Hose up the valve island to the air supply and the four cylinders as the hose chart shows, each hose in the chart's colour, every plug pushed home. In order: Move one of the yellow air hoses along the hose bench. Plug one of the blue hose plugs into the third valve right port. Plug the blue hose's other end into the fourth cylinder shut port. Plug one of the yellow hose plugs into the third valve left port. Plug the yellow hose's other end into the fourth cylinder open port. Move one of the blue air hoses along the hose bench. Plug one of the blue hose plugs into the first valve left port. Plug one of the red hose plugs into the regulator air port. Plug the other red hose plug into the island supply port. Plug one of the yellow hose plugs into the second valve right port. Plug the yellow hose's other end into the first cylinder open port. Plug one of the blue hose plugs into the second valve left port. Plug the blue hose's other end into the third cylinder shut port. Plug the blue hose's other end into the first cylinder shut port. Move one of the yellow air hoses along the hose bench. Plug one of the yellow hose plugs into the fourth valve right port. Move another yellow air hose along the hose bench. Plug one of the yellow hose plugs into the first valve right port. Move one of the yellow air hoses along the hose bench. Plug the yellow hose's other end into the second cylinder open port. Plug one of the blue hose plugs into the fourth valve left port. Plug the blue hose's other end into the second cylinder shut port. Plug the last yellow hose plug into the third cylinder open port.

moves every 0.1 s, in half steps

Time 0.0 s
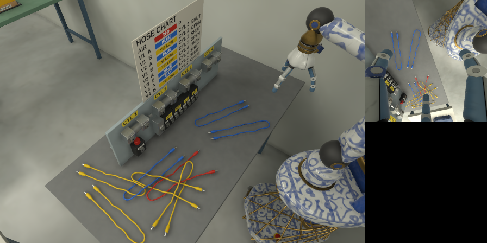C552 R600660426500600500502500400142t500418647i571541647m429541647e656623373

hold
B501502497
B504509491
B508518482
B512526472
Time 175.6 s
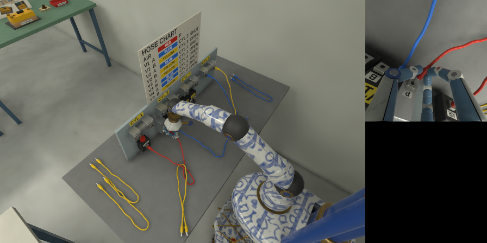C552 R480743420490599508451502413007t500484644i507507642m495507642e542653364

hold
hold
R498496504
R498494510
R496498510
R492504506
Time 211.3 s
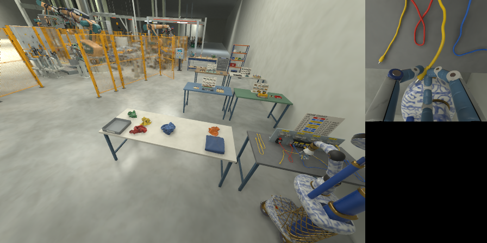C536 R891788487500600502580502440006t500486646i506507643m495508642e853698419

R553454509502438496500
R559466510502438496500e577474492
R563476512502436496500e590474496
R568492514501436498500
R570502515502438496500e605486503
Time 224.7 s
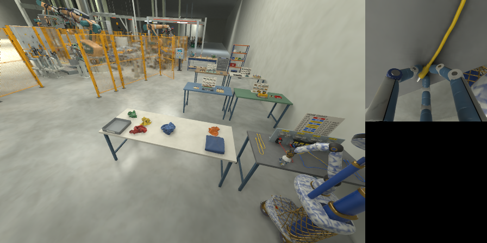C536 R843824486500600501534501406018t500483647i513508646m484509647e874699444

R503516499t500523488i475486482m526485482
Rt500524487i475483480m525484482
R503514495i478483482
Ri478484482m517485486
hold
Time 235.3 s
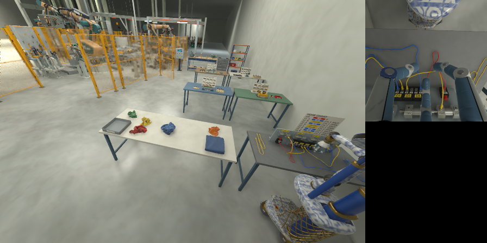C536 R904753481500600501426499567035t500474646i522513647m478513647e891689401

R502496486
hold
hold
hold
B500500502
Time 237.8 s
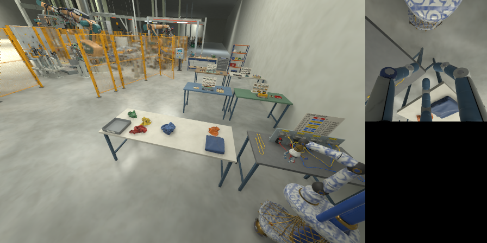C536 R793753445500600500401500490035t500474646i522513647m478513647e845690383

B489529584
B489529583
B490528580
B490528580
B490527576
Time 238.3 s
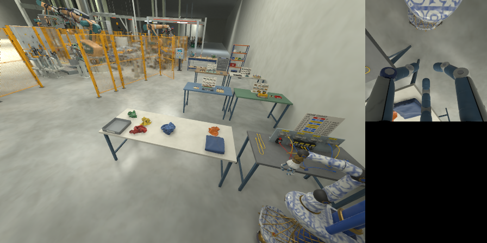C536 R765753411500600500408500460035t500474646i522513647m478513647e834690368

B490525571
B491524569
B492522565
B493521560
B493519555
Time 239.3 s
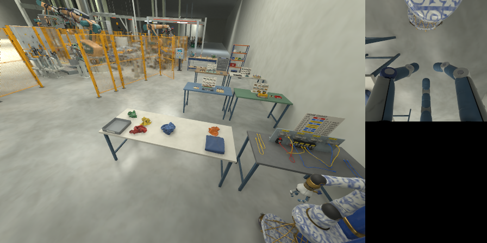C536 R747753357500600500431500427035t500474646i522513647m478513647e827690343

B498507520
B499505513
B499502506
hold
hold
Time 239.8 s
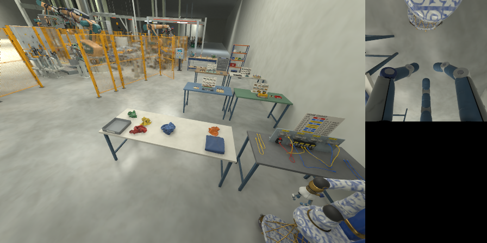C536 R746753352500600500434500425035t500474646i522513647m478513647e827690341

hold
hold
hold
R497492501500508504500
R496480500501518507500
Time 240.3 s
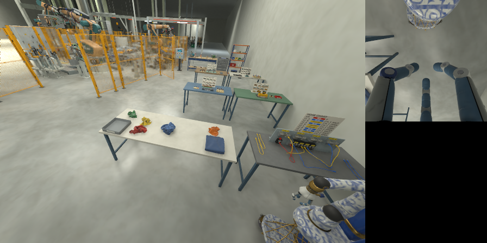C536 R746753352499600500432499427035t500474646i522513647m478513647e827690341

R495466502502534514500
R490452502501548522500
R488438503497562530500
R485426504493574534500
R483418503486580540500
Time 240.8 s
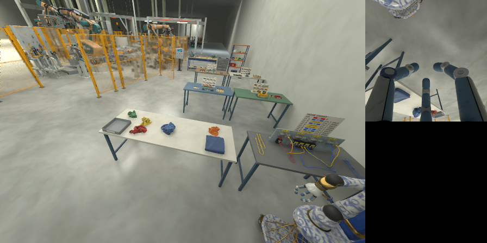C536 R742736353474596505406476476035t500474646i522513647m478513647e836691340

R483416503481582542500
R483418503475580544500
R481418502470576546500
R483418503465572546500
R482418505459570545500
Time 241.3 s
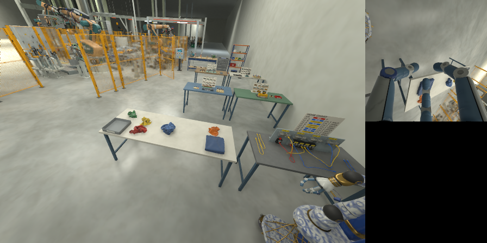C536 R736712355442581512434445552035t500474646i522513647m478513647e845693334

R482416505453568549500
R482418505450564550500
R482418505446558550500
R480418504441554550500
R480418504438548553500
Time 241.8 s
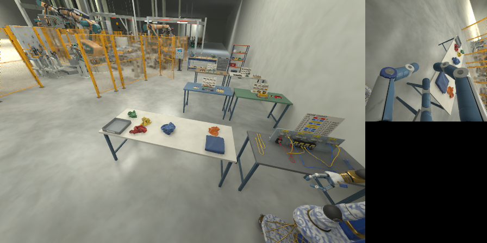C536 R730688356418555517500470595035t500474646i522513647m478513647e848695326

R480418504435544554500
R481422507433538553500
R480424506434530551500
R485436504444522544500
R488448503452516537500
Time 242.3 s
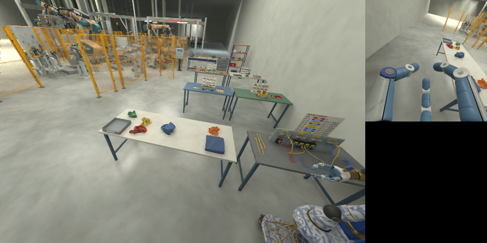C536 R725668357405525520528534590035t500474646i522513647m478513647e848696319

R490464502466510526500
R492478503479506517500
R496490503491502509500
hold
R500500500
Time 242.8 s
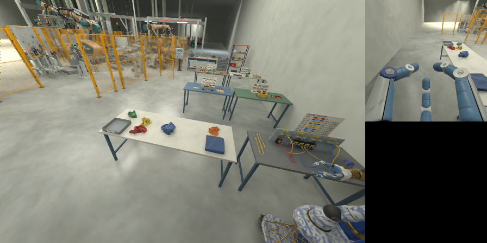C536 R724663357404517520526549583035t500474646i522513647m478513647e847696317

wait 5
R501500498
hold
R500500500
hold
hold
B502500500
B504500500
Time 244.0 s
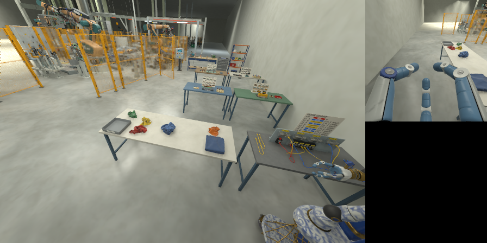C536 R724663357404517520526549583035t500474646i522513647m478513647e847696317

B506500500
B508500500
B510500500
B511500500
B513500500
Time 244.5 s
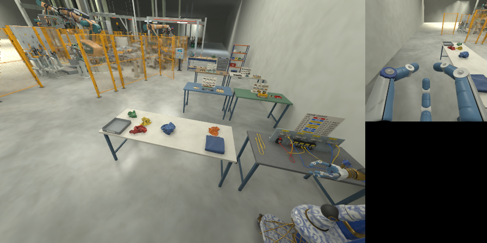C536 R719663358404517520526549583035t500474646i522513647m478513647e842696318

B516500500
B518500500
B519500500
B521500500
B523500500
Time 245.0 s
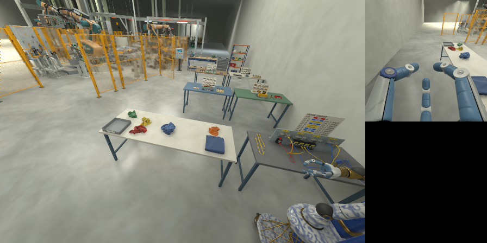C536 R710663360404517520526549583035t500474646i522513647m478513647e833696320

B525500500
B527500500
B528500500
B530500500
B532500500
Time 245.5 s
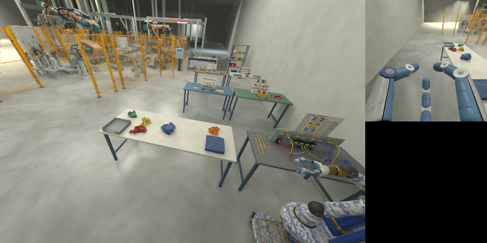C536 R695663363404517520526549583035t500474646i522513647m478513647e818696323

B533500500
B534500500
B537501500
B538501500
B539500499
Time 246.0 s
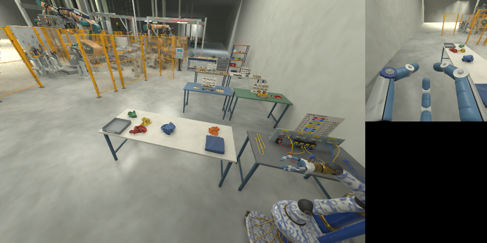C536 R675663367404517520526549583035t500474646i522513647m478513647e799696327

B541500499
B543500500
B543500500
B544500500
B545500500
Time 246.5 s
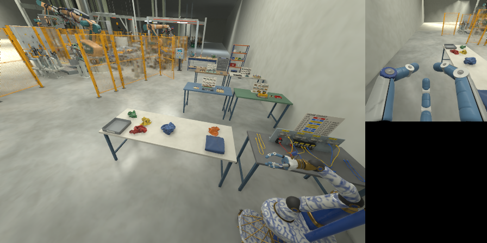C536 R653663372404517520526549583035t500474646i522513647m478513647e776696332

B547500500
B548500500
B548500500
B549500500
B551500500
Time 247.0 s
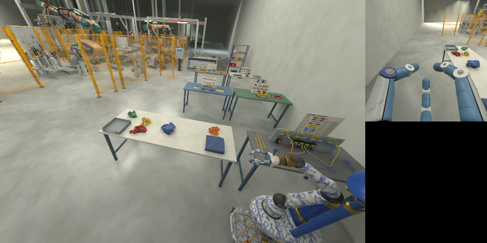C536 R627663377404517520526549583035t500474646i522513647m478513647e750696337

B552500500
B552500499
B553500499
B554500500
B554500500
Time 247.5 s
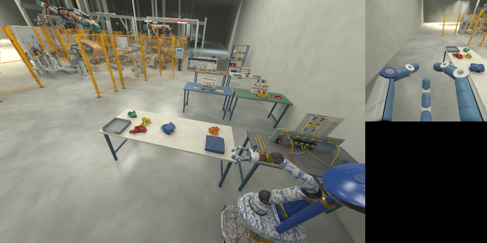C536 R599663383404517520526549583035t500474646i522513647m478513647e722696343

B554500500
B554500500
B554501500
B555501500
B555500500
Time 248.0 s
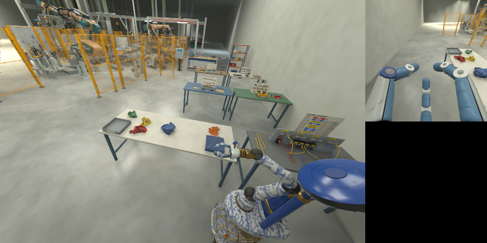C536 R572663388404517520526549583035t500474646i522513647m478513647e692696349

B555500500
B556500500
B555500499
B555500499
B555500500
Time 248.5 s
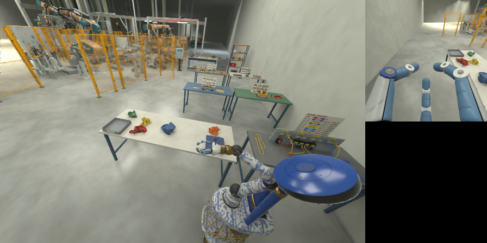C536 R539663396404517521527549583035t500474646i522513647m478513647e662696355

B555500500
B554500500
B554500500
B553500500
B553500500
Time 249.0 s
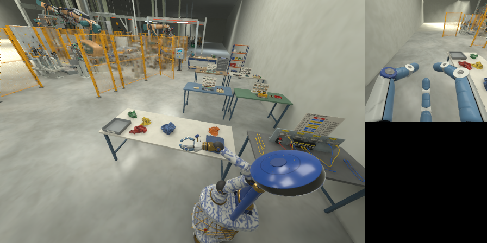C536 R510663402404517521526549583035t500474646i522513647m478513647e633696361

B553500500
B551500500
B551500500
B549500499
B550500499
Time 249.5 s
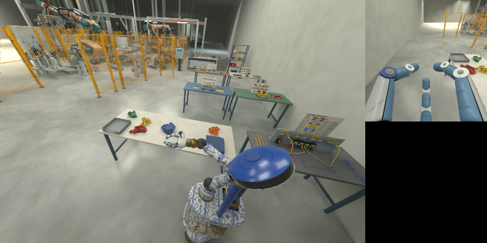C536 R483663407404517521526549583035t500474646i522513647m478513647e605696367

B548500500
B547500500
B546501500
B545501500
B544500500
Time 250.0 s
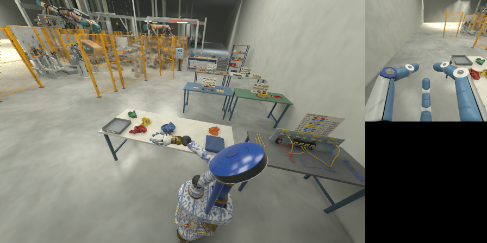C536 R457663413404517521527549583035t500474646i522513647m478513647e580696372

B543500500
B541500500
B540500500
B539500500
B537500500
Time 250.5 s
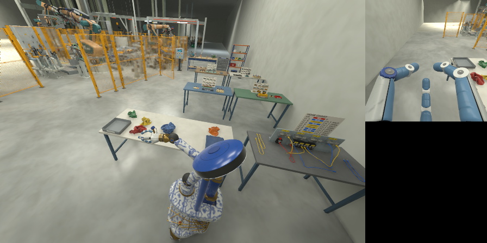C536 R435663418404517521527549583035t500474646i522513647m478513647e558696377

B535500500
B533500499
B533500499
B531500500
B529500500
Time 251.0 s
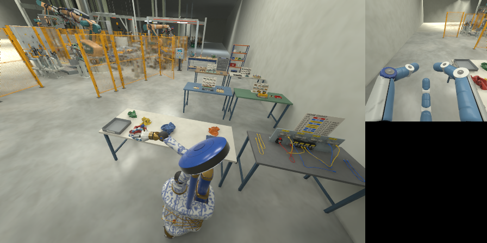C536 R417663421404517521527549583035t500474646i522513647m478513647e540696381

B527500500
B525500500
B524500500
B522500500
B520500500
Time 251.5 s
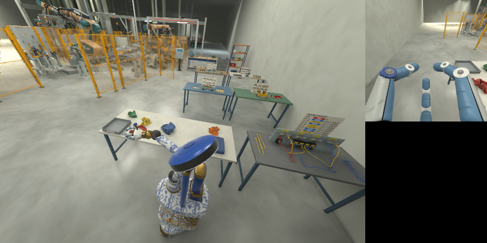C536 R404663424404517521527549583035t500474646i522513647m478513647e527696383

B518500500
B516500500
B514500500
B513500500
B511500500
